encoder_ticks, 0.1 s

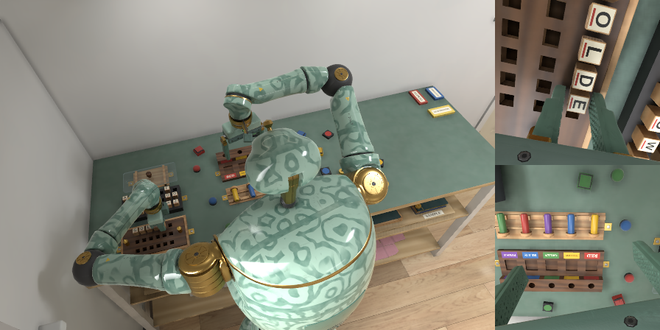R joints 132 19 -96 102 -93 107 -133, 410 -37 319, 0 0 -100, 0 100 0, 110. L joints 82 60 -87 108 106 -97 -25, 461 305 45, 0 1 -100, 97 -24 0, 26. Torso joints 282. Base. Camera -276 251 1140, 58 -25 -77, -46 -88 -6
3551,2268,952,3212,986,3269,530,110,2978,2735,1055,3281,3258,947,1758,26,282,0,0,2048

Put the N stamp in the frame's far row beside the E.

3552,2268,952,3212,986,3269,530,110,2983,2736,1056,3283,3264,942,1761,33,282,0,0,2048
